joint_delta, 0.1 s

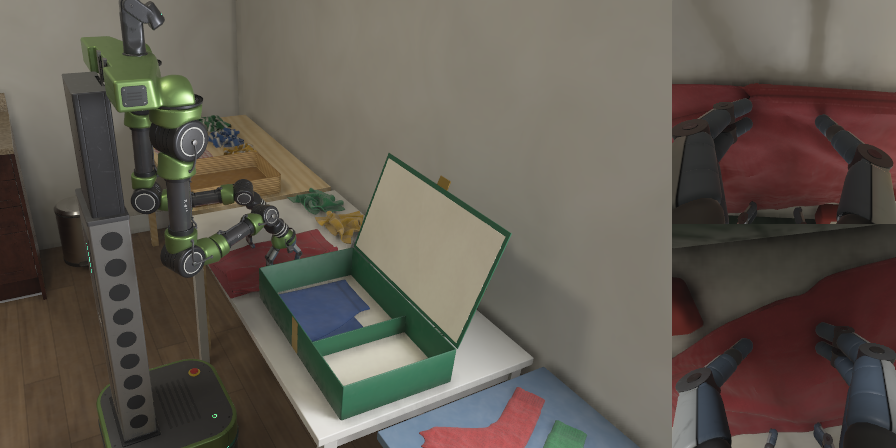R joints -22 -9 108 -17 -62 -153, 452 -100 35, 0 0 -100, -100 2 0, 70, tips 0 -44 145, 12 43 147, -12 43 147. L joints -21 -9 108 -15 -61 -157, 453 106 33, 0 0 -100, 100 -2 0, 69, tips 0 44 145, 12 -42 146, -12 -43 146. Torso joints 678. Base. Camera -294 -1756 1185, 44 76 -47, 88 -48 5

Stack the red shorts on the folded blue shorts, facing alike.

R500499496499506502501t500500500i500500500m500500500 L500499497499504502501t500500500i500500500m500500500 B500500500
